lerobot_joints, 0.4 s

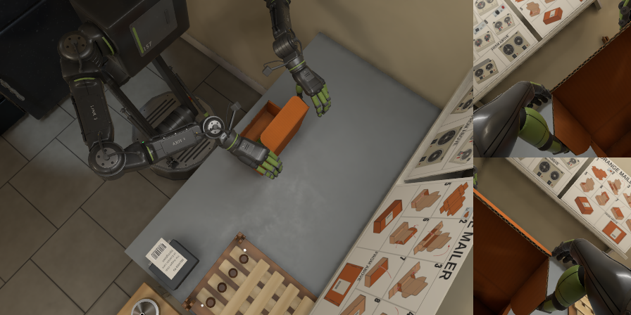R joints 81 34 -95 102 16 -55 82, 607 -56 990, 44 12 -89, 86 22 46, 83, tips 14 -2 124, 21 96 125, 4 96 125, -12 97 121, -28 97 106. L joints 46 51 -52 109 22 -50 51, 591 211 981, 44 -8 -89, -88 15 -45, 84, tips 14 3 125, 21 -96 126, 4 -96 125, -13 -97 122, -27 -94 107. Torso joints 449. Base. Camera 721 -373 1982, -19 26 -95, 76 65 3
{"right_j1.pos": 80.6, "right_j2.pos": 34.1, "right_j3.pos": -94.7, "right_j4.pos": 102.2, "right_j5.pos": 15.9, "right_j6.pos": -54.7, "right_j7.pos": 81.9, "right_grip.pos": 87, "right_thumb_x.pos": 14.0, "right_thumb_y.pos": -2.1, "right_thumb_z.pos": 124.0, "right_index_x.pos": 20.7, "right_index_y.pos": 96.0, "right_index_z.pos": 125.1, "right_middle_x.pos": 4.0, "right_middle_y.pos": 96.1, "right_middle_z.pos": 125.2, "right_ring_x.pos": -12.3, "right_ring_y.pos": 96.8, "right_ring_z.pos": 121.3, "right_little_x.pos": -27.8, "right_little_y.pos": 96.8, "right_little_z.pos": 105.9, "left_j1.pos": 46.4, "left_j2.pos": 51.2, "left_j3.pos": -52.0, "left_j4.pos": 109.0, "left_j5.pos": 21.7, "left_j6.pos": -50.4, "left_j7.pos": 50.5, "left_grip.pos": 87, "left_thumb_x.pos": 14.3, "left_thumb_y.pos": 2.6, "left_thumb_z.pos": 124.7, "left_index_x.pos": 21.4, "left_index_y.pos": -95.8, "left_index_z.pos": 125.6, "left_middle_x.pos": 4.0, "left_middle_y.pos": -96.2, "left_middle_z.pos": 125.4, "left_ring_x.pos": -12.6, "left_ring_y.pos": -96.8, "left_ring_z.pos": 121.8, "left_little_x.pos": -26.7, "left_little_y.pos": -93.6, "left_little_z.pos": 107.5, "t1.pos": 449.1, "forward.pos": 0.0, "left.pos": 0.0, "turn_left.pos": 0.0}

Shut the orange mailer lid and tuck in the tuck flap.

{"right_j1.pos": 82.6, "right_j2.pos": 32.9, "right_j3.pos": -95.7, "right_j4.pos": 98.6, "right_j5.pos": 26.3, "right_j6.pos": -42.6, "right_j7.pos": 77.3, "right_grip.pos": 87, "right_thumb_x.pos": 16.0, "right_thumb_y.pos": -2.1, "right_thumb_z.pos": 124.5, "right_index_x.pos": 20.7, "right_index_y.pos": 96.0, "right_index_z.pos": 125.1, "right_middle_x.pos": 4.0, "right_middle_y.pos": 95.9, "right_middle_z.pos": 125.2, "right_ring_x.pos": -12.3, "right_ring_y.pos": 97.0, "right_ring_z.pos": 121.4, "right_little_x.pos": -27.9, "right_little_y.pos": 96.6, "right_little_z.pos": 105.9, "left_j1.pos": 50.1, "left_j2.pos": 50.2, "left_j3.pos": -54.3, "left_j4.pos": 105.6, "left_j5.pos": 37.0, "left_j6.pos": -44.8, "left_j7.pos": 42.7, "left_grip.pos": 86, "left_thumb_x.pos": 15.2, "left_thumb_y.pos": 1.7, "left_thumb_z.pos": 123.7, "left_index_x.pos": 21.4, "left_index_y.pos": -96.0, "left_index_z.pos": 125.6, "left_middle_x.pos": 4.0, "left_middle_y.pos": -96.3, "left_middle_z.pos": 125.4, "left_ring_x.pos": -12.6, "left_ring_y.pos": -97.0, "left_ring_z.pos": 121.8, "left_little_x.pos": -27.2, "left_little_y.pos": -97.1, "left_little_z.pos": 105.8, "t1.pos": 449.5, "forward.pos": 0.0, "left.pos": -0.2, "turn_left.pos": 0.0}
